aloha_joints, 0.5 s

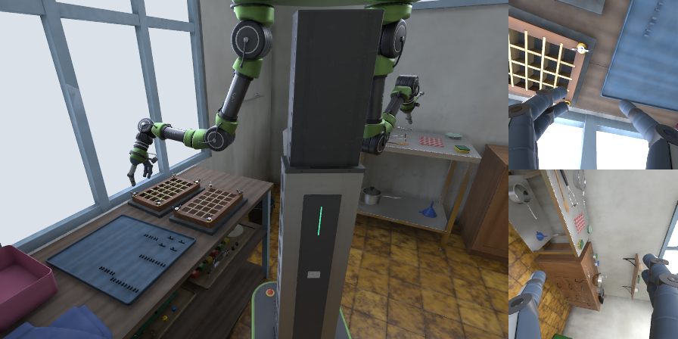R joints 48 2 131 0 -100 0, 432 -608 472, 65 -71 -28, 19 -21 96, 126, tips 0 -75 146, 12 74 147, -12 74 147. L joints 73 16 82 -40 -88 -89, 171 742 207, 5 16 -99, -95 31 0, 70, tips 0 44 146, 12 -43 147, -12 -42 147. Torso joints 785. Base. Camera -904 222 721, 92 0 -40, -1 -100 -1
[1.268, 0.284, 1.426, -0.693, -1.544, -1.558, 0.55, 0.000, 0.044, 0.146, 0.012, -0.043, 0.147, -0.012, -0.042, 0.147, 0.836, 0.042, 2.288, 0.003, -1.737, 0.001, 1.00, 0.000, -0.075, 0.146, 0.012, 0.074, 0.147, -0.012, 0.074, 0.147, 0.785, 0.000, 0.000, 0.000]

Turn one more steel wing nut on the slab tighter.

[1.267, 0.285, 1.452, -0.697, -1.560, -1.573, 0.56, 0.000, 0.044, 0.146, 0.012, -0.043, 0.147, -0.012, -0.043, 0.147, 0.837, 0.041, 2.288, 0.003, -1.738, 0.000, 1.00, 0.000, -0.075, 0.146, 0.012, 0.074, 0.147, -0.012, 0.074, 0.147, 0.785, 0.000, 0.000, 0.000]
